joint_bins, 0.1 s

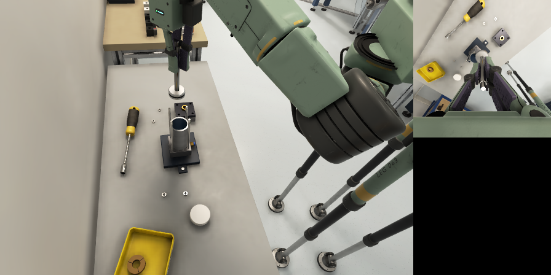R joints -63 112 64 96 63 111 -17, 663 68 271, 0 -1 -100, -46 -89 1, 9. Torso joints 602. Base. Camera 575 513 584, 1 -63 -78, -99 -11 8

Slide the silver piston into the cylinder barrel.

122 129 130 131 127 124 132 15 129 128 128 128
